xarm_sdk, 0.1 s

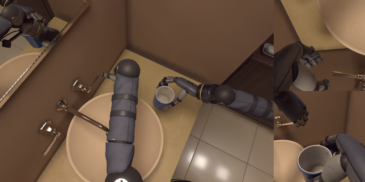R 658 49 1059, 0 71 -70, 97 17 17, 72, tips 14 -1 125, 20 86 125, 3 85 125, -13 102 122, -29 104 102. L 790 248 1094, 56 62 -56, -5 70 72, 41, tips 15 -18 124, 21 -75 125, 4 -75 125, -12 -76 122, -28 -78 109. Camera 417 267 1784, 37 -14 -92, -30 -95 3
right.set_servo_cartesian([658.4, 49.0, 1059.5, 166.6, -43.8, 109.1])
right.set_gripper_position(634)
right.move_thumb(14.1, -1.0, 124.7)
right.move_index(20.3, 86.4, 125.4)
right.move_middle(3.4, 84.8, 125.4)
right.move_ring(-12.6, 102.1, 122.0)
right.move_little(-28.6, 104.1, 102.3)
left.set_servo_cartesian([790.1, 247.6, 1093.8, 128.0, 24.8, 156.1])
left.set_gripper_position(367)
left.move_thumb(15.2, -18.5, 124.0)
left.move_index(20.9, -74.7, 125.1)
left.move_middle(4.1, -75.2, 125.3)
left.move_ring(-12.4, -75.7, 121.7)
left.move_little(-27.5, -78.0, 109.3)

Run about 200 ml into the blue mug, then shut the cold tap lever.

right.set_servo_cartesian([653.3, 97.1, 1071.1, 166.6, -43.1, 117.1])
right.set_gripper_position(502)
right.move_thumb(14.8, 37.1, 121.7)
right.move_index(20.1, 66.0, 123.4)
right.move_middle(4.0, 73.3, 123.6)
right.move_ring(-12.5, 100.6, 122.5)
right.move_little(-28.1, 102.6, 103.1)
left.set_servo_cartesian([790.0, 248.9, 1093.5, 128.0, 24.8, 155.6])
left.move_thumb(15.3, -18.1, 124.0)
left.move_middle(4.1, -74.7, 125.3)
left.move_ring(-12.4, -75.5, 121.7)
left.move_little(-27.5, -77.2, 109.3)
